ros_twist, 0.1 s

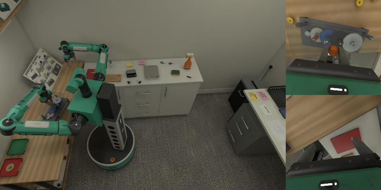R 457 -463 214, 1 0 -100, -8 -100 0, 110. L 442 29 164, 1 0 -100, 0 -100 0, 27. Base. Camera -552 720 1406, 13 -60 -79, -98 -20 0

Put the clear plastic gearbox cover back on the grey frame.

right_twist: {linear: {x: 0.000, y: 0.000, z: 0.000}, angular: {x: 0.00, y: 0.00, z: 0.00}}
right_gripper: {position: 0.110}
left_twist: {linear: {x: 0.006, y: -0.005, z: -0.036}, angular: {x: 0.00, y: 0.00, z: 0.00}}
left_gripper: {position: 0.000}
cmd_vel: {linear: {x: 0.000, y: 0.000}, angular: {z: 0.00}}
